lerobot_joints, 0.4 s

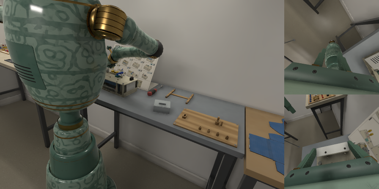R joints 73 14 -98 93 81 -33 3, 405 143 990, 6 76 -65, 100 -7 1, 101. L joints 97 98 -111 138 104 -94 107, 254 387 1023, 0 0 -100, 61 -79 0, 38. Torso joints 428. Base. Camera -461 -666 1332, 80 43 -42, 50 -86 7
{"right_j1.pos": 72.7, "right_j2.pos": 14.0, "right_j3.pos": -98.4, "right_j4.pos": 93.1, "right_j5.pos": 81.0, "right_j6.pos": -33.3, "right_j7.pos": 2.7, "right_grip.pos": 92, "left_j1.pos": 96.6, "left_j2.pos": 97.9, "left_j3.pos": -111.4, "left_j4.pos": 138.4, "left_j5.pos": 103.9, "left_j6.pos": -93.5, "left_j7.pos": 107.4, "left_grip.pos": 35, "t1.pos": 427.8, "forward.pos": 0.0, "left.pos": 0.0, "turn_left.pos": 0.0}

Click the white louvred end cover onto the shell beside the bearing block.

{"right_j1.pos": 71.6, "right_j2.pos": 14.9, "right_j3.pos": -98.6, "right_j4.pos": 93.1, "right_j5.pos": 81.1, "right_j6.pos": -32.3, "right_j7.pos": 1.4, "right_grip.pos": 83, "left_j1.pos": 96.6, "left_j2.pos": 97.9, "left_j3.pos": -111.4, "left_j4.pos": 138.4, "left_j5.pos": 103.9, "left_j6.pos": -93.5, "left_j7.pos": 107.5, "left_grip.pos": 35, "t1.pos": 427.7, "forward.pos": 0.0, "left.pos": 0.0, "turn_left.pos": 0.0}
